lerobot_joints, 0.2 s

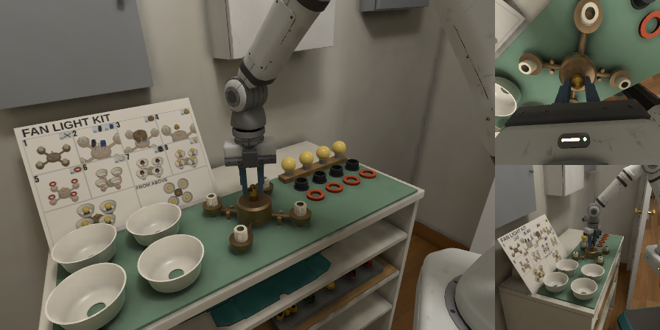R joints 13 25 114 0 41 -133, 523 -107 93, 0 0 -100, -86 -51 0, 25. Torso joints 491. Base. Camera 216 378 429, 49 -76 -43, -85 -52 -7
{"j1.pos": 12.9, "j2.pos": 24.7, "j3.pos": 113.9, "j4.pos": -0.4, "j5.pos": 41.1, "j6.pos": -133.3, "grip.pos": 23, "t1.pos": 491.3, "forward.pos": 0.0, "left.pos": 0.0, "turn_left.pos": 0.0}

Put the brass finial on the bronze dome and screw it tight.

{"j1.pos": 12.9, "j2.pos": 24.7, "j3.pos": 113.9, "j4.pos": -0.4, "j5.pos": 41.1, "j6.pos": -132.2, "grip.pos": 0, "t1.pos": 491.3, "forward.pos": 0.1, "left.pos": 0.0, "turn_left.pos": 0.0}
